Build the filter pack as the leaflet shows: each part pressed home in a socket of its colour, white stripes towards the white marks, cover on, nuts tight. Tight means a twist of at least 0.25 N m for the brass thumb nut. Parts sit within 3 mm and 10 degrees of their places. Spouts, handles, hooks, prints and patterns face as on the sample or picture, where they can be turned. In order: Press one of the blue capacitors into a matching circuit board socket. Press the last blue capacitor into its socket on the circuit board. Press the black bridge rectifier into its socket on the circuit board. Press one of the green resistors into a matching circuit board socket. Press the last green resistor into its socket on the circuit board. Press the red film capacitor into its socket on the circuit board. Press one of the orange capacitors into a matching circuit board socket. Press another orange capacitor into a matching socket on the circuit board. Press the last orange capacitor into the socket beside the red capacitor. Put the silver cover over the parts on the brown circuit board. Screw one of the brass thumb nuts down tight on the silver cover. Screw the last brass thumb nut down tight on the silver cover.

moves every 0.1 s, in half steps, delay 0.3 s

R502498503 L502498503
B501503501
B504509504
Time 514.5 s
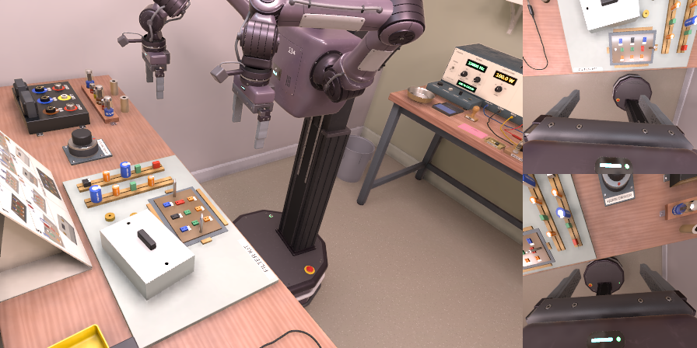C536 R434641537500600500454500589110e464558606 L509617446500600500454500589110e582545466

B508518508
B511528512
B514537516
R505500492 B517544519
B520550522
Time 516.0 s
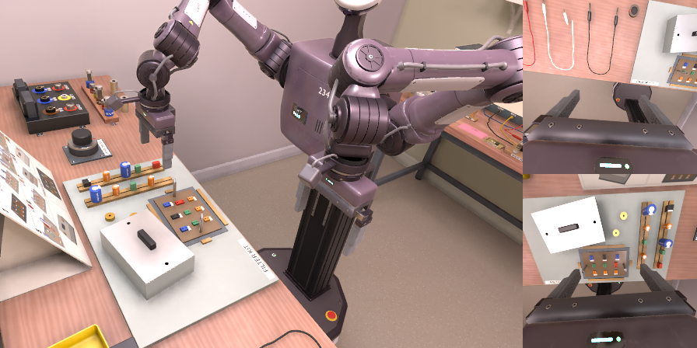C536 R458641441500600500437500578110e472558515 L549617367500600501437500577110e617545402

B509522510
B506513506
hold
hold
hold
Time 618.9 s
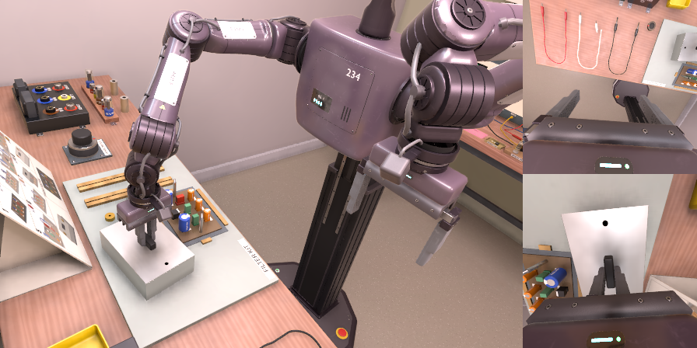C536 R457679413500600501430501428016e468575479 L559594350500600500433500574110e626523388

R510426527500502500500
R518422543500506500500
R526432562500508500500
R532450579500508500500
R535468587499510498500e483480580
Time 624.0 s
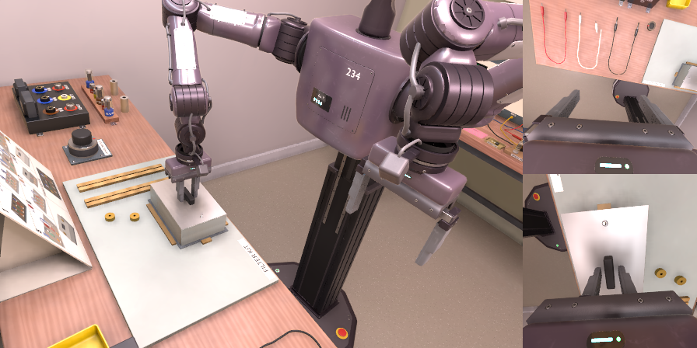C536 R474679455500600500418500442031e458573518 L559594350500600500433500574110e626523388

R498466501500496500500
R496458500500490500511
R486468497500476500500
R475484495500458500500
R462496493500440500500
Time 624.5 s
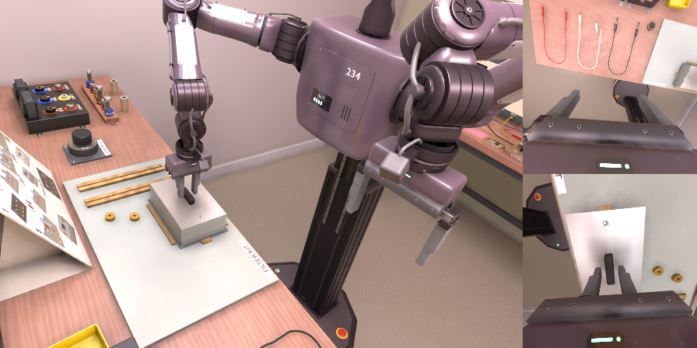C536 R474672455500600500421500439031e458570520 L559594350500600500433500574110e626523388

R453498490500426500500e503484486
R449498487500418500500e503482482
R447498489500414500500e503482482
R449500490500414500500e499502484
R447502489498414501500e499506484
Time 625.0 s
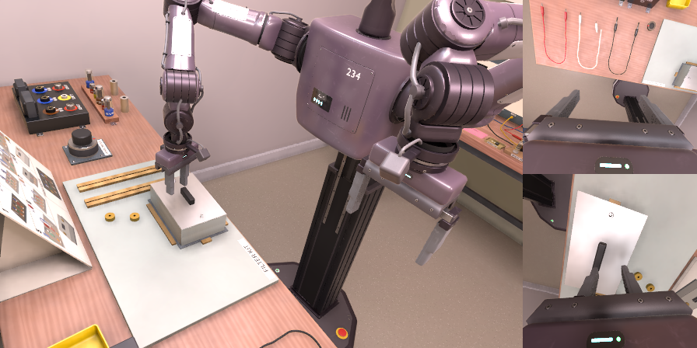C536 R464670453500600500460500408042e459567518 L559594350500600500433500574110e626523388

R447508489500414500500e499508479
R447516489500416500500e497520476
R453530490500422500500
R459542491498432501500e497528473
R471552495498448501500e498536471
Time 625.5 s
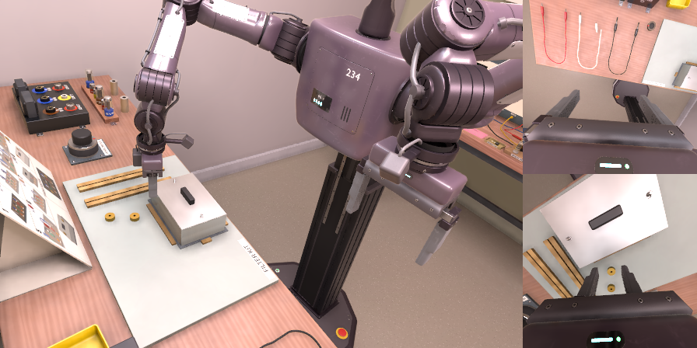C536 R449671449500600500540500408042e459568514 L559594350500600500433500574110e626523388

R482558497498466501500
R492550498498482501500
R498536501
R501520502501498502500
R501510502
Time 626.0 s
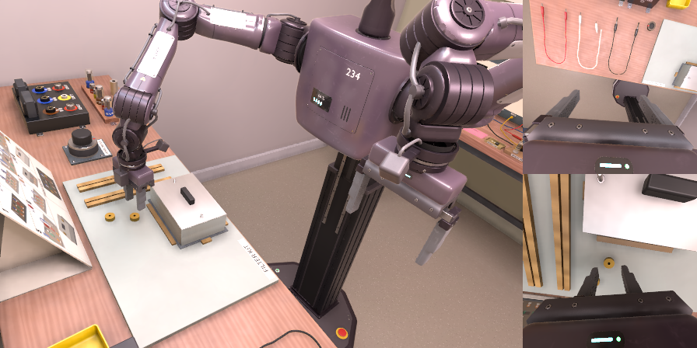C536 R441685447500600500579500438042e458576507 L559594350500600500433500574110e626523388

R501504502
hold
hold
hold
R501504502
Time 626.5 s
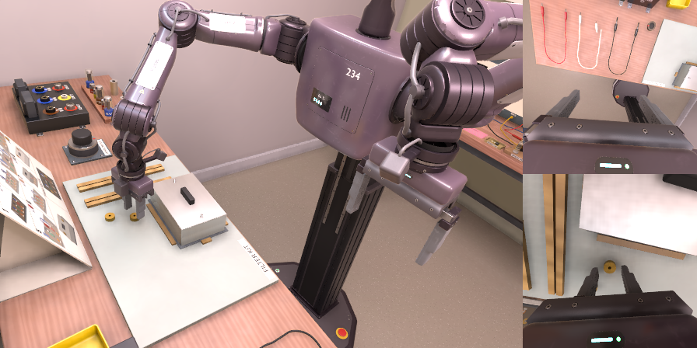C536 R440690447500600501580501440042e458578506 L559594350500600500433500574110e626523388

R501512502e498518497
R501518502e500526496
R501520502e500526496
R501514502e501516494 Le492498498
R501506502e503506493
hold
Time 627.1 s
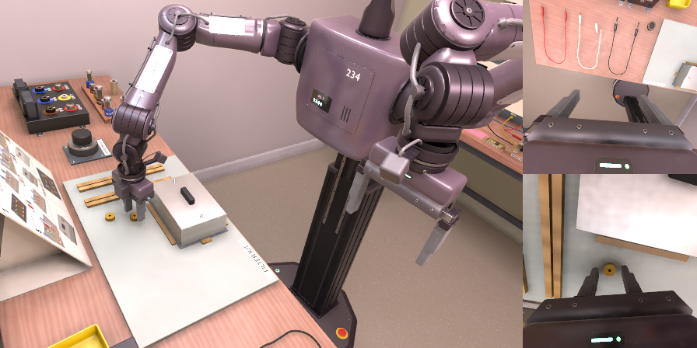C536 R440694447500600501580501440042e458582506 L559594350500600500433500575110e626524389

hold
hold
R501498502500500500460
hold
hold
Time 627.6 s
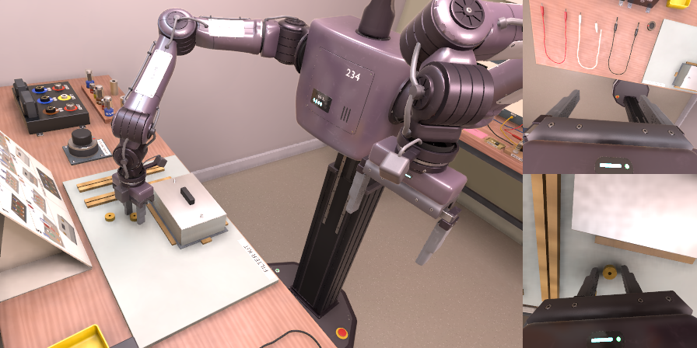C536 R440695447500600501580501440042e458582506 L559594350500600500433500574110e626523388

hold
hold
hold
hold
hold
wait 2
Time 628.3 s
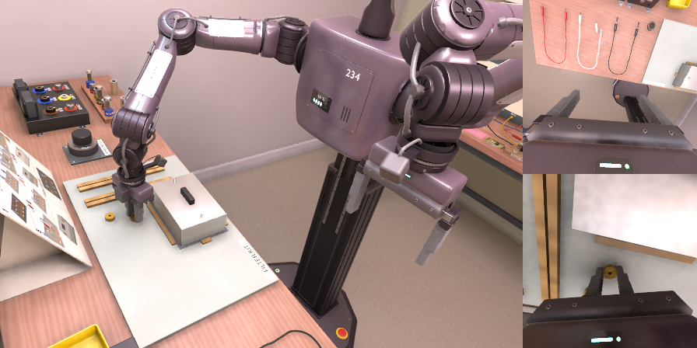C536 R440694447500600501580501440024e458582505 L559594350500600500433500574110e626523388

R501490502
R501476502
R503458501497498499500
R506442501499494498500
R513424501500484500500
R521414499501472502500
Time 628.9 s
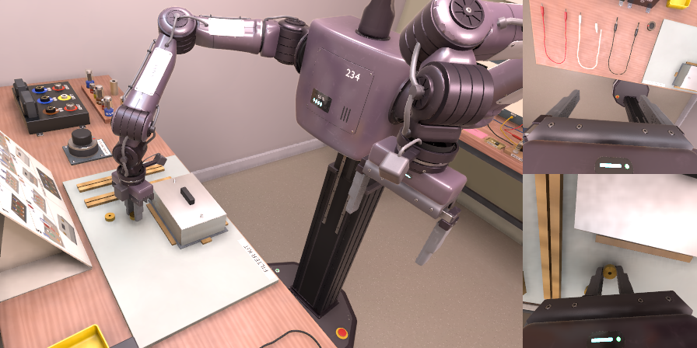C536 R440690447500600500580500440024e458580508 L559594350500600500433500574110e626523388

R533418496500456500500
R541430493502442499500
R550450492502430499500
R554466491500422500500e507468488
R557482492500420500500e507470486
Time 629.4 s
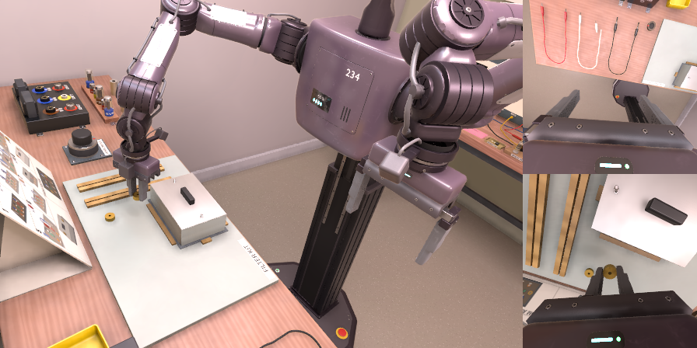C536 R446671446500600500593500464024e459568512 L559594350500600500433500574110e626523388

R558492491500418500500
R558498491502416499500
R557498489499416498500
R557498492499418498500
R557498492500418500500
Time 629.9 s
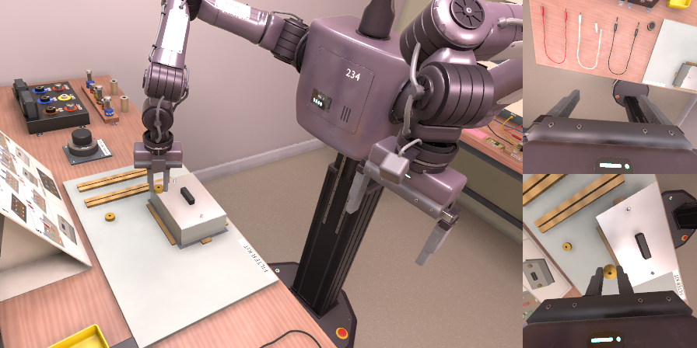C536 R461664443499600500592501538024e461561509 L559594350500600500433500574110e626523388

R557498492500418500500e512480466
R555498493500420500500e513480465
R550500492499430498500e511486469
R539502494499442498500
R527508497500460500500
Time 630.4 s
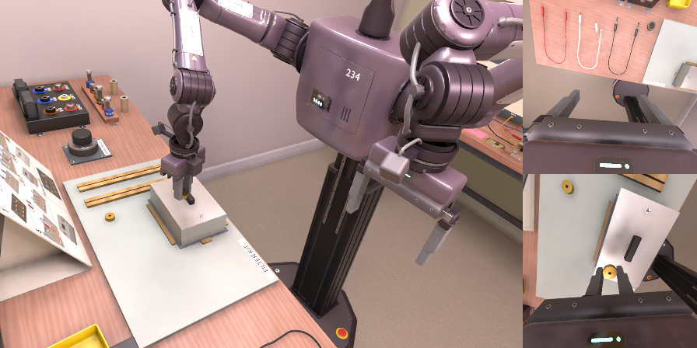C536 R476664440500600500537500593024e463556502 L559594350500600500433500574110e626523388

R517516501500478500500
R508516502500490500500
R501508502
R499502503
hold
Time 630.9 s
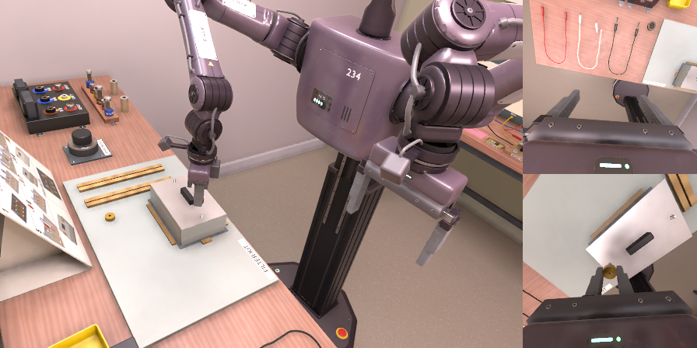C536 R484667439500600500497500600024e464556497 L560594350500600500433500574110e626523388

hold
hold
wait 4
R506508501
R509516503
R509526503
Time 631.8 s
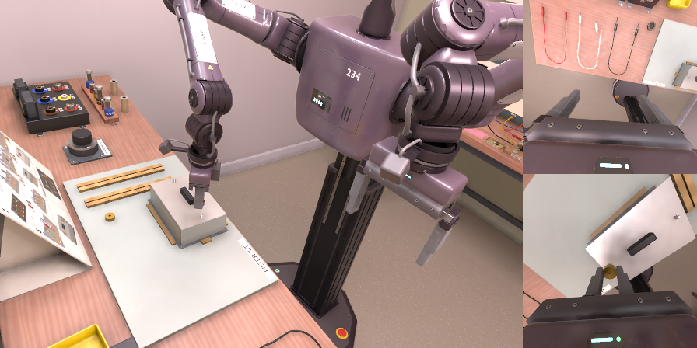C536 R484668439500600500497500600024e464556497 L560594350500600500433500574110e626523388

R509532503
R507528503
R501518502
R501512502
R502510503
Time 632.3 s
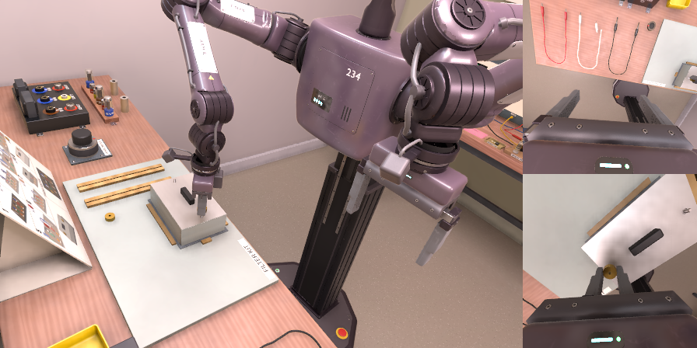C536 R486675439500600500497500600024e464560494 L560594350500600500433500574110e626523388

R501508502
R501506502
hold
hold
R501502502500524500500
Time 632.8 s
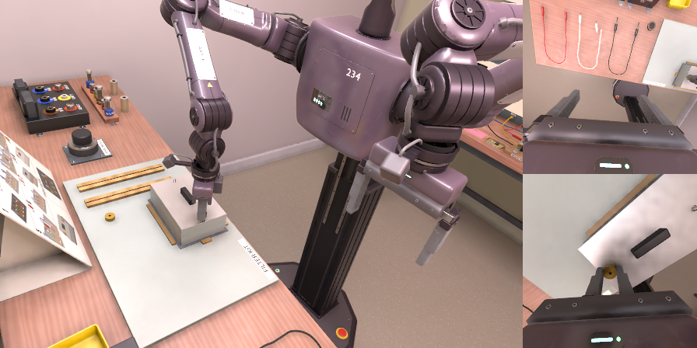C536 R486678439500600500497500600024e464562493 L560594350500600500433500574110e626523388

R501502502500552500500
R501502502500582500500
R501502502500606500500
R501502502500616500500e493528507
R501502502500616500500
R501502502498616501500
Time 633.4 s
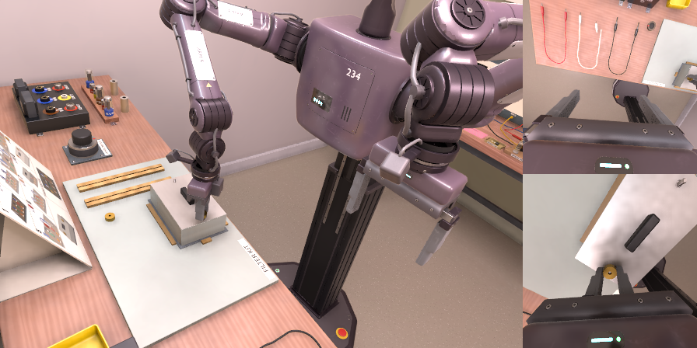C536 R486678439500600500552500585024e462566495 L559594350500600500433500574110e626523388

R501502502498618501500
R501502502500618500500e494526509
R501502502500618500500
R501502502498618501500
R501502502500616500500e497524507
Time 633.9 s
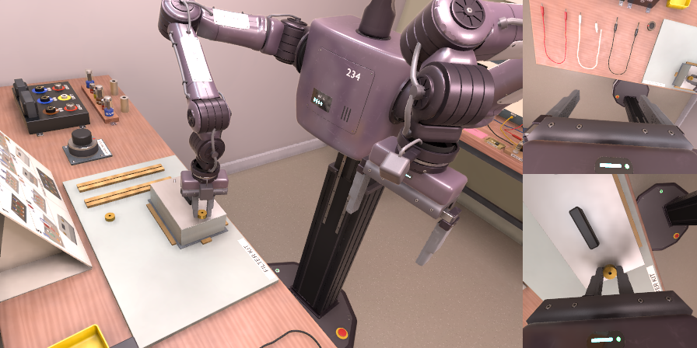C536 R486678439500600500600500492024e460573498 L559594350500600500433500574110e626523388

R501502502500616500500
R501502502500618500500
R501502502500618500500e498524501
R501502502500618500500
R501502502500618500500e500502496
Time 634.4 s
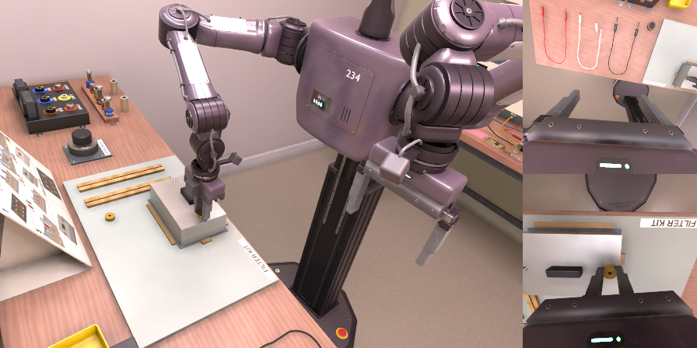C536 R486678439500600500548500412024e459580501 L560594350500600500433500574110e626524388

R501502502500616500500
R501502502500616500500e501508497
R501500502500618500500e500496493
R501500502500616500500
R501500502500616500500e500500496
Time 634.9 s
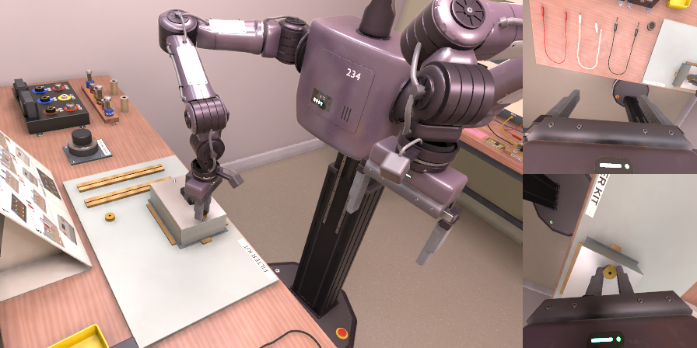C536 R486678439500600500443500418024e459582501 L560594350500600500433500574110e626523388

R501500502500616500500e500494496
R501500502500612500500
R501500502500592500500
R501500502500566500500e499510503
R501500502500534500500
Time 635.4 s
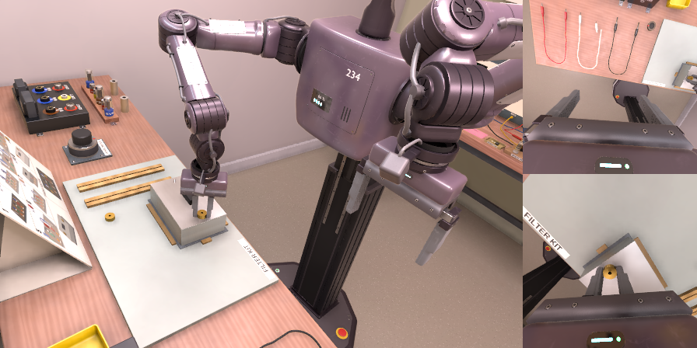C536 R486678439500600500401500514024e459582502 L560594350500600500433500574110e626524388

R501500502500512500500
hold
hold
R501500502500498500510
R501500502500498500509
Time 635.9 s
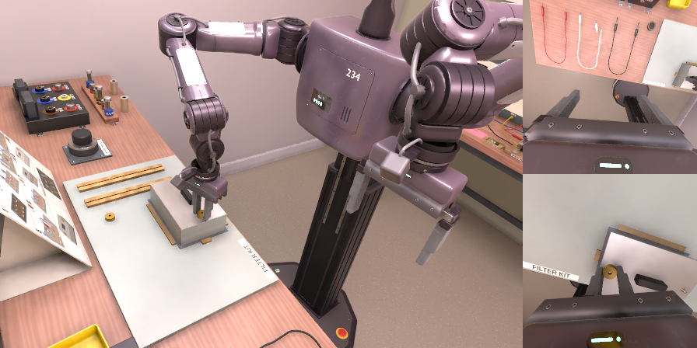C536 R486678439500600500416500554024e459584502 L560594350500600500433500574110e626523388

R501500502500500500500
hold
hold
hold
R501500502500496500500
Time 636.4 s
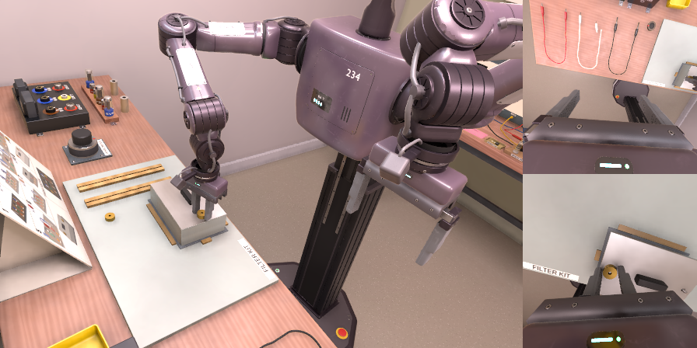C536 R486678439500600500415500553033e459584502 L559594350500600500433500574110e626523388

R501500502500476500500
R500498504500450500500
R499498503500420500500e502482492
R501498502500396500500
R501498502500386500500
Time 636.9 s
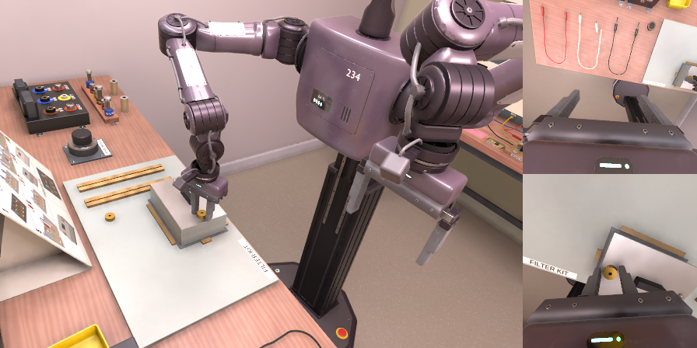C536 R486678439500600500407500536033e459583502 L560594350500600500433500574110e626523388

R500500504500384500500e502478492
R499500503500384500500
R501498502500384500500
R501498502500384500500e503476491
R499500503500384500500
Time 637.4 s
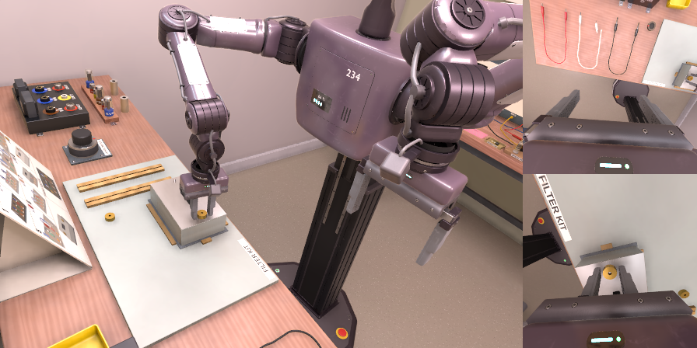C536 R486678439500600501430501428033e459577499 L560594350500600500433500574110e626523388

R501498502500386500500e506474487
R501498502499386498500
R502500503500384500500
R500500504500384500500e509474485
R499498503500384500500
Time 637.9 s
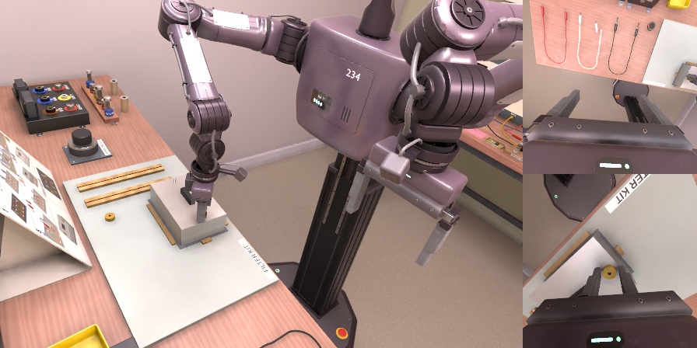C536 R486678439500600500532500405033e461570497 L560594350500600500433500574110e626523388

R501498502500384500500
R501498502500384500500e502492496
R499498503499384498500
R499500503499384498500e500500500
R501500502500384500500e499504498
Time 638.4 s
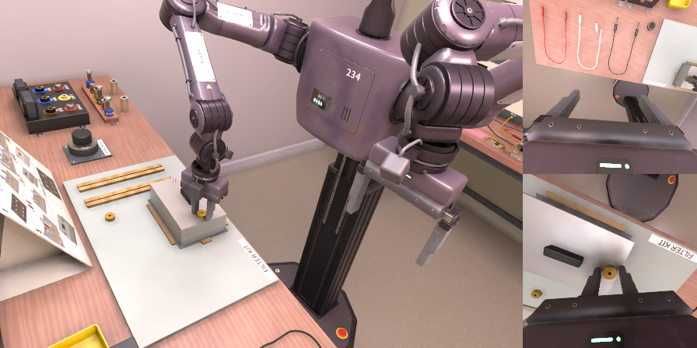C536 R487678439499600500597501475033e463565494 L560594350500600500433500574110e626523388

R501500502500386500500e497508502
R501498502500386500500
R499498503500384500500e500498500
R501498502500388500495
R502500503500408500500
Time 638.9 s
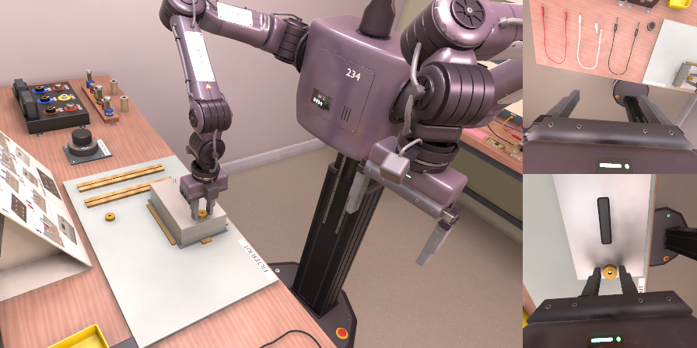C536 R486678439500600500566500575033e463564494 L559594350500600500433500574110e626523388

R501498502500434500467
R499498503500466500500
R499500503500490500500
hold
hold
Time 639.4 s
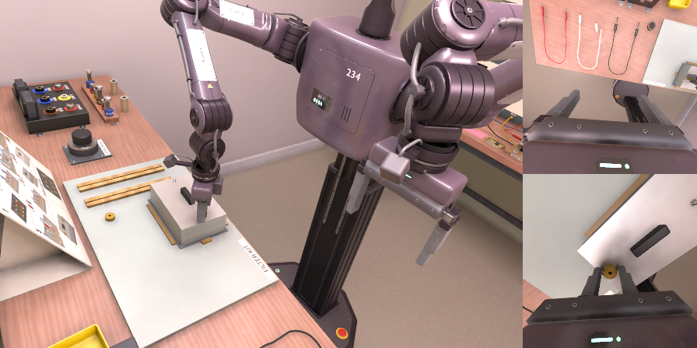C536 R487678439500600500498500600025e464562492 L560594350500600500433500574110e626523388

hold
R501500502500524500500
R501500502498554501500
R501500502498582501500
R501500502500604500500
R501500502498614501500
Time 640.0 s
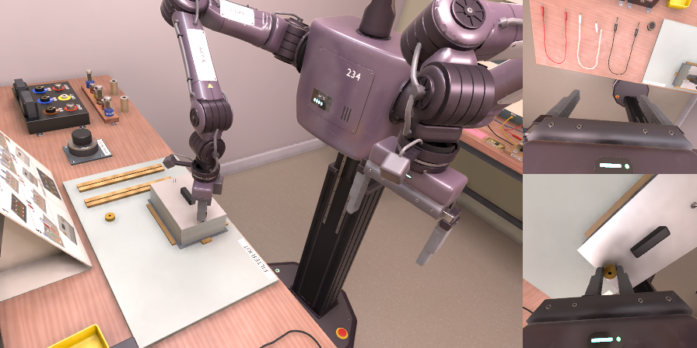C536 R487678439500600500511500599025e463563493 L560594350500600500433500574110e626523388

R501500502498616501500
R501500502498616501500e491524513
R501500502498616501500
R501500502498616501500
R501500502498616501500e495522508
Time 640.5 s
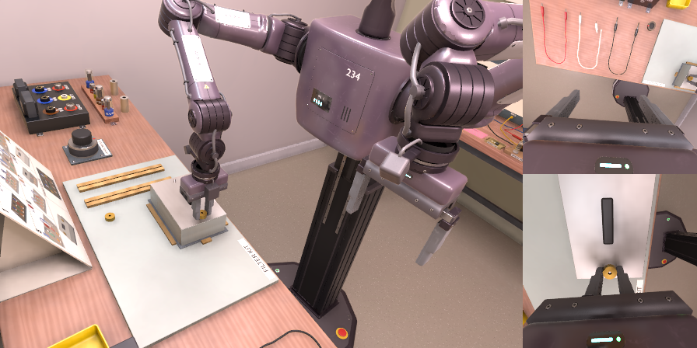C536 R486678439500600500590500544025e461571497 L559594350500600500433500574110e626523388

R501500502498616501500
R501500502498616501500
R501500502500616500500
R501500502500616500500e499520503 Le492502498
R501500502500616500500
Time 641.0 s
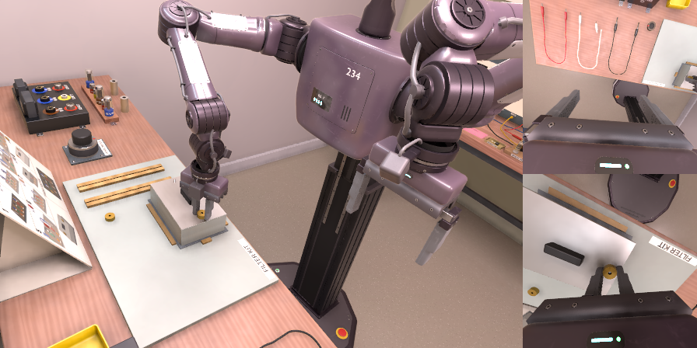C536 R486678439500600500573500431025e459578500 L559594350500600500433500574110e626523388

R501500502500616500500
R501500502500616500500e500506496
R501500502500616500500e500496493
R501500502500616500500
R501500502500616500500e500500496
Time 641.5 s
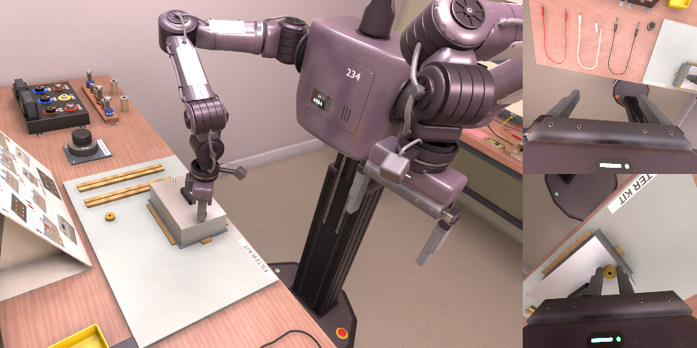C536 R486678439500600500482500402025e459582501 L559594350500600500433500574110e626523388

R501500502500616500500e502498492
R501500502500616500500e501504494
R501500502500616500500e500498496
R501500502500612500500
R501500502500592500500e500508500
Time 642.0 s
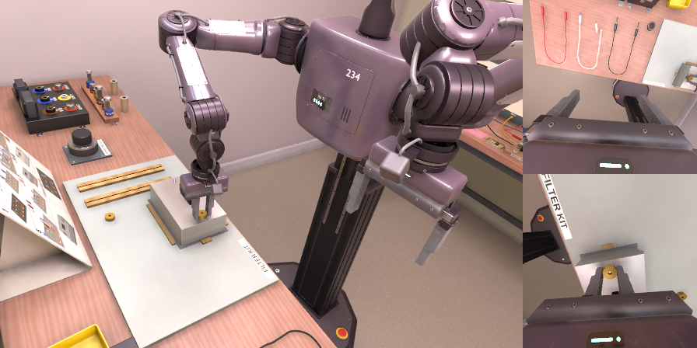C536 R486678439500600500404500472025e459582501 L560594350500600500433500574110e626523388

R501500502500566500500
R501500502500536500500
hold
hold
R501500502500500500510
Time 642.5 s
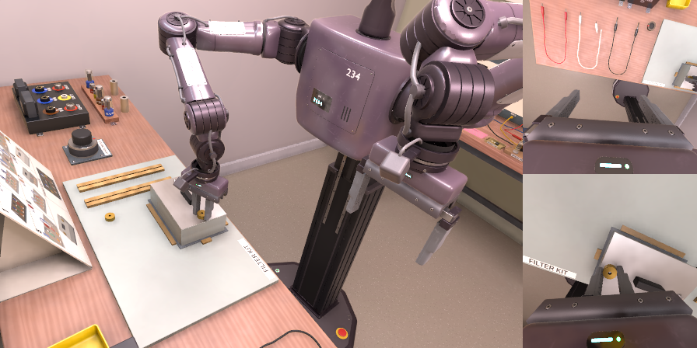C536 R486678439500600500415500552025e459584502 L560594350500600500433500574110e626523388

R501500502500500500508
hold
hold
R501500502500494500500
R501498502500474500500
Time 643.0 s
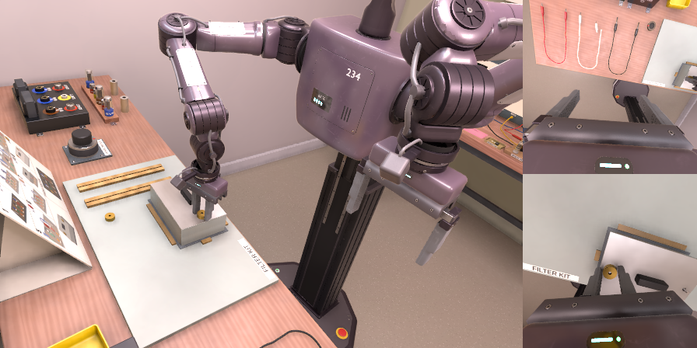C536 R486678439500600500416500554035e459584502 L559594350500600500433500574110e626523388

R499498503500450500500
R499498503500420500500
R501498502500396500500e501478490
R502500503500386500500
R501498502500384500500
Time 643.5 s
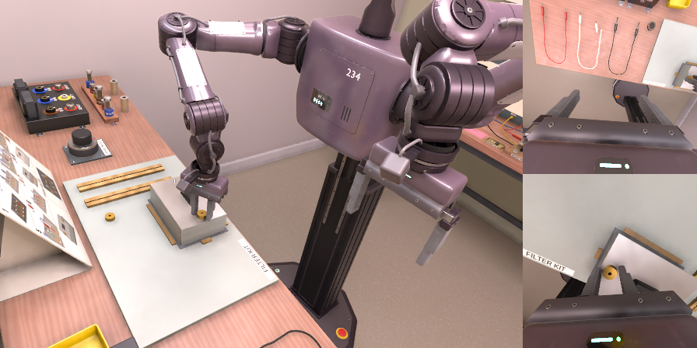C536 R486678439500600500402500519033e459582501 L560594350500600500433500574110e626523388

R501498502500384500500e502474492
R499498503500384500500
R499500503500384500500
R501500502500386500500e503476491
R502498503500386500500
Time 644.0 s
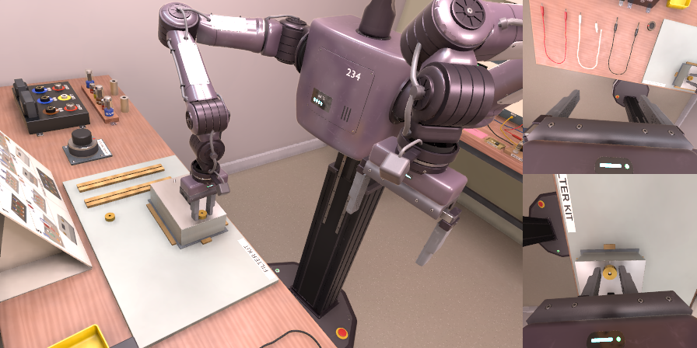C536 R486678439500600500438500421033e460576499 L560594350500600500433500574110e626523388

R501498502500384500500
R499500503500384500500e507474486
R499500503500384500500
R501498502500384500500
R502498503500384500500
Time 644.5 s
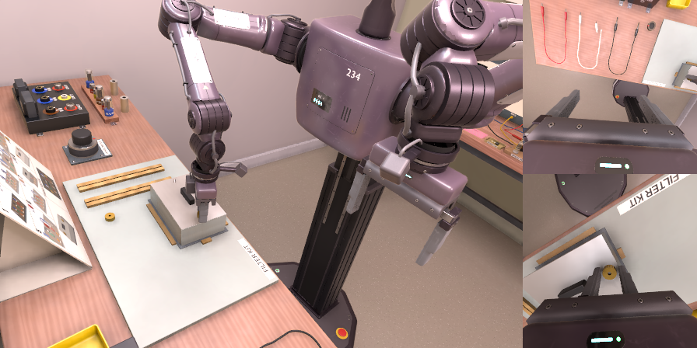C536 R486678439500600500542500409033e461569496 L560594350500600500433500574110e626523388

R499498503500384500500e504490495
R499498503499384498500
R499500503499386498500e500502500
R501498502500384500500e497510502
R501498502500384500500
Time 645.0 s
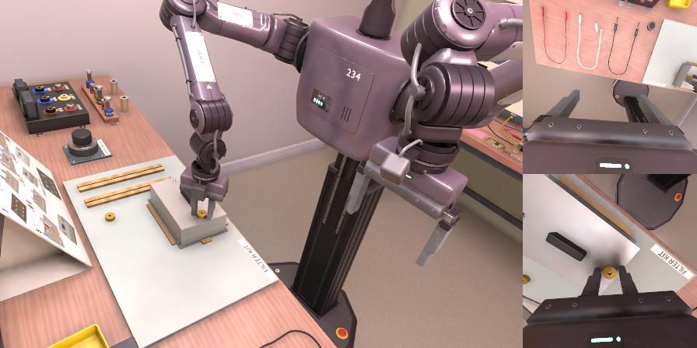C536 R486678439500600500600500497033e463564494 L560594350500600500433500574110e626523388

R501500502500384500500e501502497
R501500502500384500500e499504498
R499500503500388500495
R499498503500410500500
R502498503500436500467
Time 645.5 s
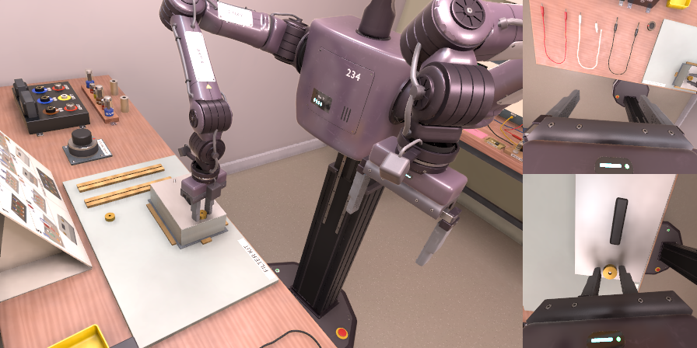C536 R487678439500600500548500588033e463565494 L560594350500600500433500574110e626523388

R501498502500464500500
hold
hold
hold
hold
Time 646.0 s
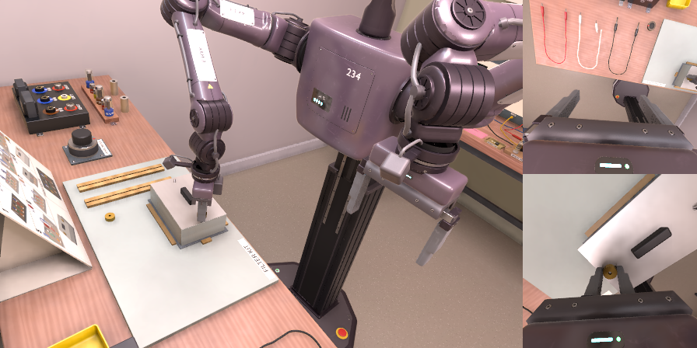C536 R487678439500600500497500600024e464562492 L560594350500600500433500574110e626523388

R499500503498526501500
R499500503498554501500
R499500503500582500500
R501500502500604500500
R501500502498612501500
R499500503498616501500e494524509
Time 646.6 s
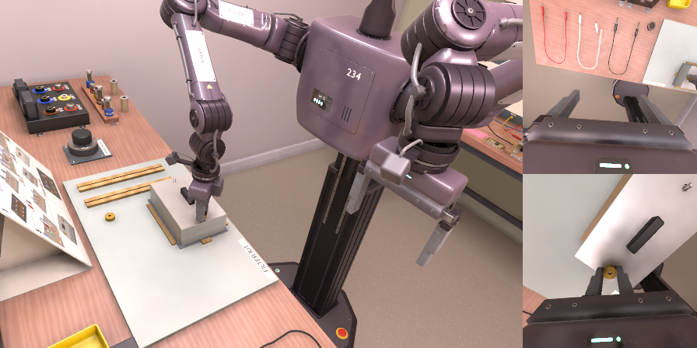C536 R487678439500600500535500594024e463565494 L560594350500600500433500574110e626523388

R499500503498616501500
R499500503498616501500
R501500502498616501500
R501500502500616500500
R501500502500616500500e498520501
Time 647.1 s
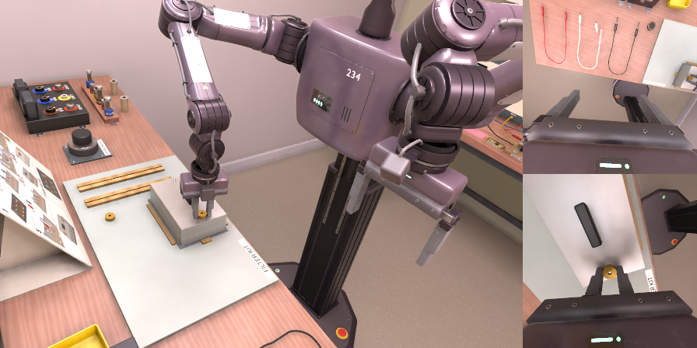C536 R486678439500600500600500501024e460572498 L560594350500600500433500574110e626523388

R501500502500616500500
R501500502500616500500
R501500502500616500500
R501500502500616500500
R501500502500616500500e500520500
